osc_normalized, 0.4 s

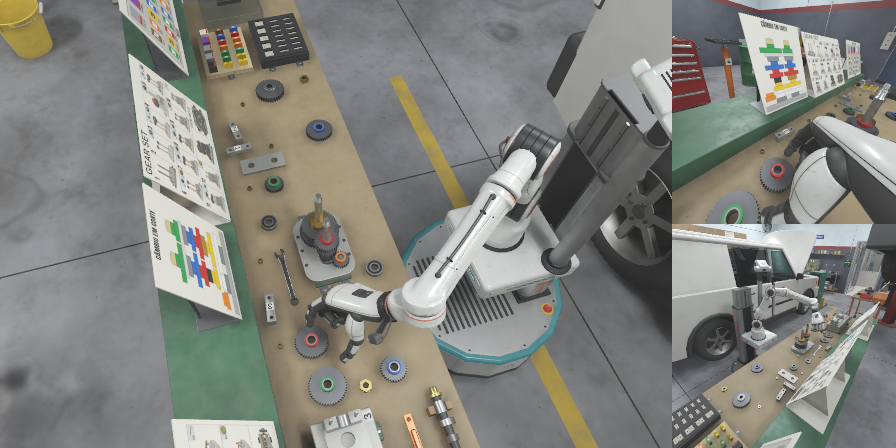R 687 259 900, 41 21 -89, 47 -89 1, 64, tips 21 8 177, 21 125 178, 9 62 105, -14 57 93, -30 55 85. Base. Camera 790 641 2060, -15 -50 -85, -96 28 1

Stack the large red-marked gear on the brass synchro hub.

[0.157, -0.132, -0.219, 0.018, -0.002, 0.000, 0.12, 0.000, 0.014, 0.000, 0.000, -0.014, 0.000, 0.000, 0.000, 0.000, 0.000, 0.000, 0.000, 0.000, 0.000, 0.000, 0.000, 0.000, 0.000]
